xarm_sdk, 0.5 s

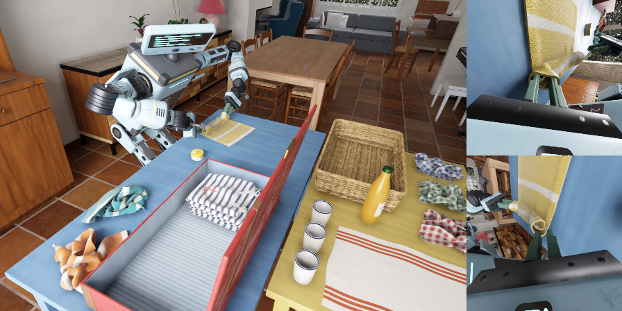R 391 -147 66, -1 81 -59, 34 -56 -76, 12. L 391 154 32, 0 -81 -59, -35 -55 76, 20. Base. Camera 1074 -1236 740, -35 77 -54, 90 43 4
right.set_servo_cartesian([390.6, -147.2, 65.8, -127.9, -15.6, 12.2])
right.set_gripper_position(94)
left.set_servo_cartesian([390.9, 154.4, 31.7, 128.0, -16.3, -12.6])
left.set_gripper_position(155)
base.move(0.0, 0.0, 0.0)

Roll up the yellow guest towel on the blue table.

right.set_servo_cartesian([390.6, -147.2, 65.6, -127.9, -15.6, 12.2])
left.set_servo_cartesian([390.7, 158.4, 33.8, 127.5, -16.3, -12.4])
left.set_gripper_position(78)
base.move(-0.1, -0.1, 0.0)
